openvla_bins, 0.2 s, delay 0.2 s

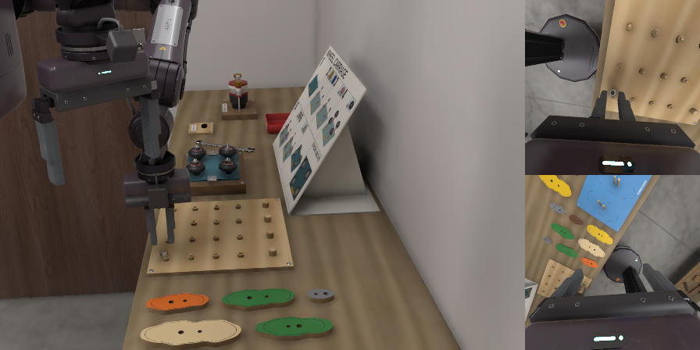R -181 -18 710, 2 92 39, -77 27 -59, 110. L -180 110 1099, 2 92 40, 98 -9 15, 19. Base. Camera 571, -2 -92 -39

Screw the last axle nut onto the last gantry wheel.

128 128 128 128 128 128 255 128 138 133 128 128 128 45 128 128 128
